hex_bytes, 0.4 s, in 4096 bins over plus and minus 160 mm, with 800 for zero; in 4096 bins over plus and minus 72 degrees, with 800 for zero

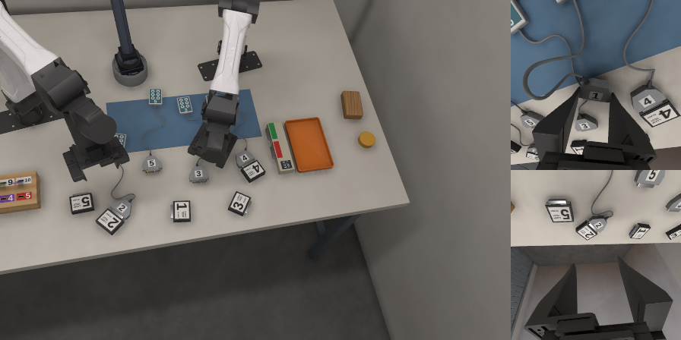R -209 1019 475, 24 87 -43, 88 -1 48, 71. L 63 1153 644, -7 100 1, 93 7 -37, 52. Camera 1984, 13 89 44, 99 -15 0

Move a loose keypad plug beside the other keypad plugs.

8008008008008008000D672689F74876B77262A70D
